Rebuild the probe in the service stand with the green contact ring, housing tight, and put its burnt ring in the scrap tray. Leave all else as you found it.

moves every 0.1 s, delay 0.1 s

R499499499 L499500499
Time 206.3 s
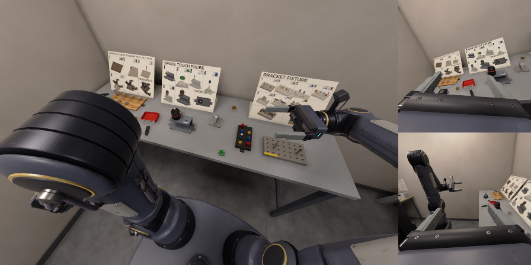C551 R559576325401507509509505599110e602544248 L422590330508507599591540490110e471529269

B500503500
B500509499
B500518497
L498500500 B500528495
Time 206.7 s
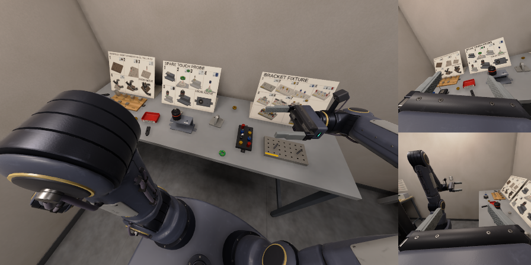C551 R559576325401507509509505599110e603544248 L421589330508507599591541490110e471529269

B500537494
B501545493
R499500499 B501552492
B501557491
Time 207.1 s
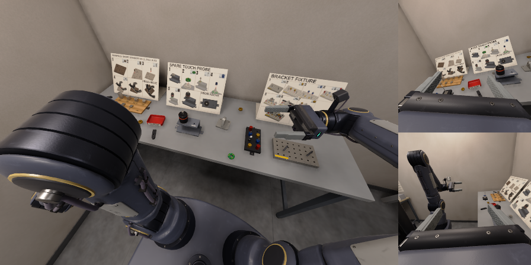C551 R559576325401507509509505599110e605544247 L422589330508507599591540490110e473529268

B500563490
B500566490
B501569490
B501571489
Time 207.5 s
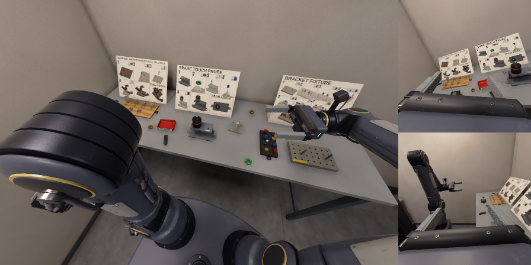C551 R559576325401507509509505599110e606544247 L422589330508507599591540490110e474529268

B501571489
B501568490
B501565490
B501561490
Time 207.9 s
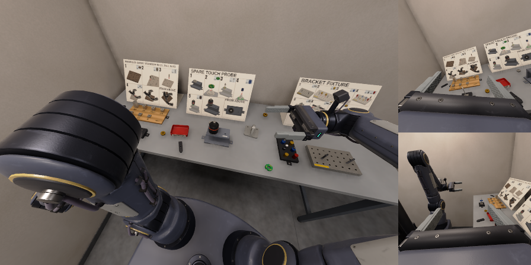C551 R559576325401507509509505599110e606544247 L422590330508507599591540490110e474529268

B501555491
B500551492
B500543494
B500535495
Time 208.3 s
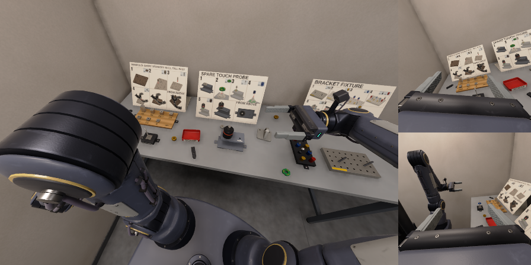C551 R559576325401507509509505599110e605544247 L422590330508507599591540490110e474529268

B500526496
B500516497
B500508499
hold
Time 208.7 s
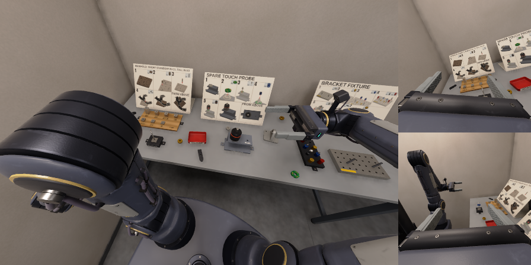C551 R559576325401507509509505599110e603544247 L422590330508507599591540490110e472529269

hold
hold
hold
L511506507498512507500
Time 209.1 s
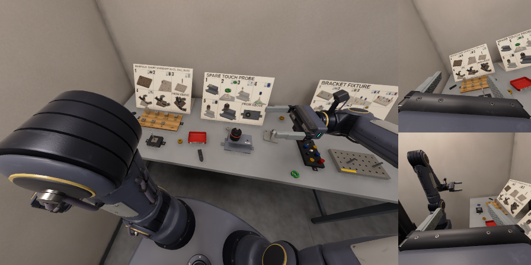C551 R559576325401507509509505599110e602544248 L422589330508507599591540490110e471529269

L524513514496524515497
L535518517498536522500
L543521516500544526495
L544522513504548528500
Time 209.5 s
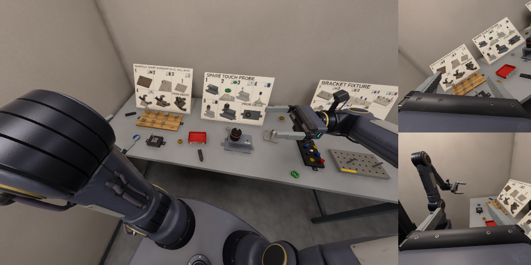C551 R559576325401507509509505599110e602544248 L431594335536515592574556462110e462529269

L542522508509547526497
L539521504513547524500
L536520502516547523500
L533518501520547520500
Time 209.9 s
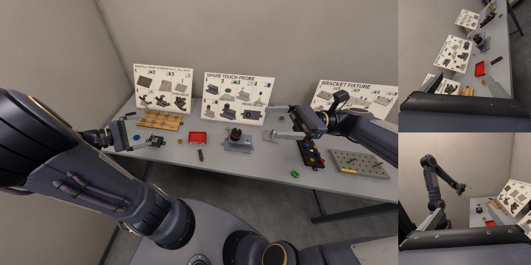C551 R559576325401507509509505599110e603544248 L452605340583532545499582443103e445531273

L530517501521546517496
L527517502523547515500
L526517503525547512500
L525516506526546509500e480516530
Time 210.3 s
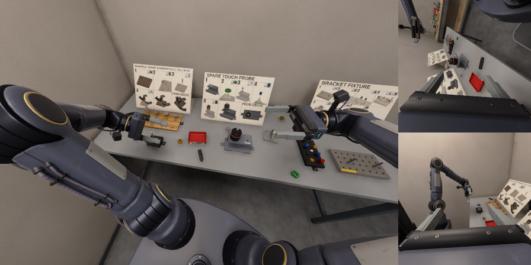C551 R559576325401507509509505599110e603544247 L464613341588548496452587491099e433536283

L525515509527547508496
L526514512527547506500
L528513514526546504500
L531512517526547502500
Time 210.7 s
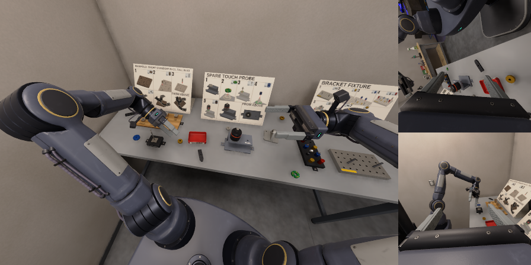C551 R559576324401507509509505599110e603544247 L476619345566565463461572557095e426543297

L535510519526548501497
L539508520525547499500
L543505521525547498500
L549503520524547498500
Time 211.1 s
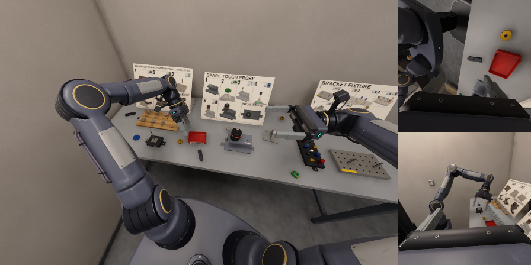C551 R559576324401507509509505599110e602544247 L491624354535581454517543589092e430551315

L554501519524548498496
L555499515522545497500
L556497512520542497500
L558495508518540498500
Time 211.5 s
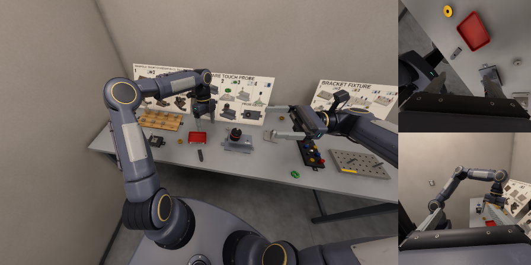C551 R559576324401507509509505599110e602544247 L515624362510594468575513564088e446558329

L561493505518539499497
L561492501517538499500
L556492497515534499500
L543493495512526499500e534506500
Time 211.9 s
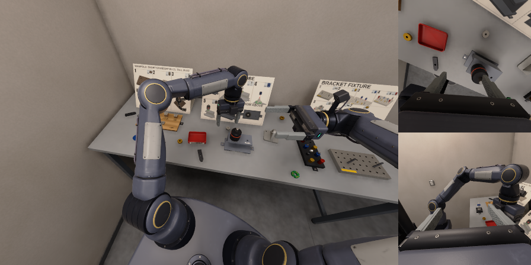C551 R559576324401507509509505599110e602544247 L540622364500600490599501514085e467561335

L527495496508516499500
L511498498504507499500
hold
hold
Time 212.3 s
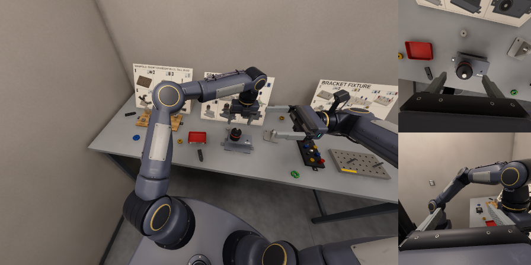C551 R559576324401507509509505599110e602544247 L551620362500600500600500493085e478563334

hold
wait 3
L498499499
L498498499
hold
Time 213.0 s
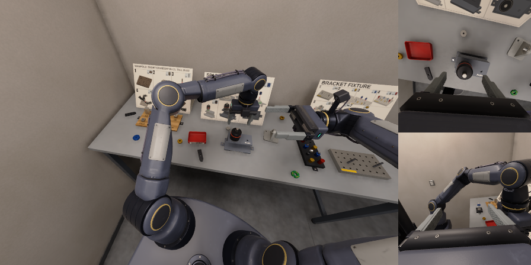C551 R559576324401507509509505599110e602544247 L551620362500600500600500493085e477563334

hold
hold
L499509496500512500494
L499518494500524500487
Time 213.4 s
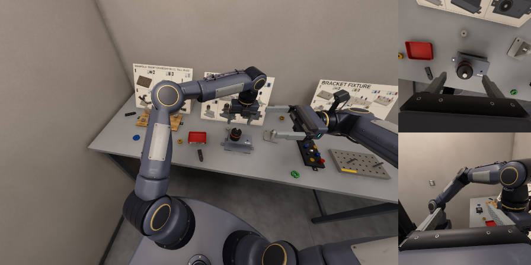C551 R559576324401507509509505599110e602544247 L551620362500600500600500493085e477562334

L498526494500534500500
L498530494500540500482
L499531495500540500500
L499528498500538500500
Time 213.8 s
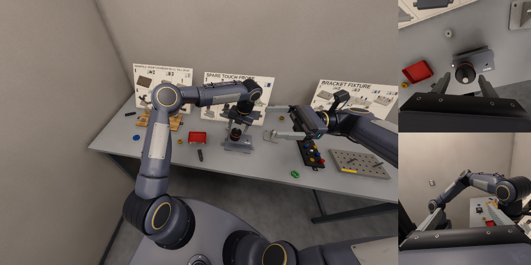C551 R559576324401507509509505599110e602544247 L550632360500600500582500443067e475566338

L499524499500532500500e499517511
L499517499500524500475e499515509
L499508499500513500500
L499502499
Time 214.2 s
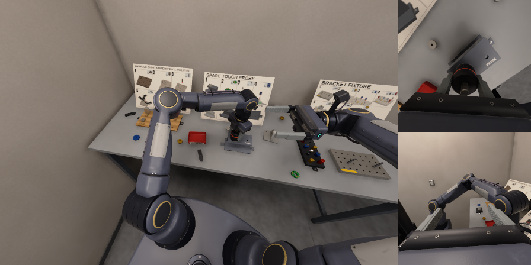C551 R559576324401507509509505599110e602544247 L551641360500600500551500414053e474573342

hold
hold
hold
L499502499500477500500
L499501499500453500500
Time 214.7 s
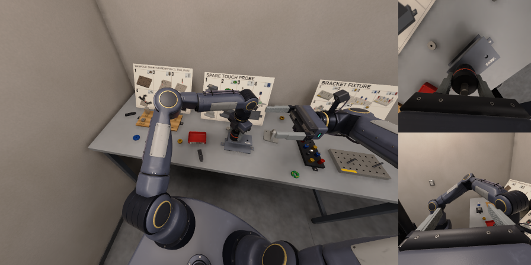C551 R559576324401507509509505599110e602544247 L551641360500600500553500415052e474573342

L499501500500442500500
L499501500500440500500
L498501500500440500500e505492494
L498501500500440500500
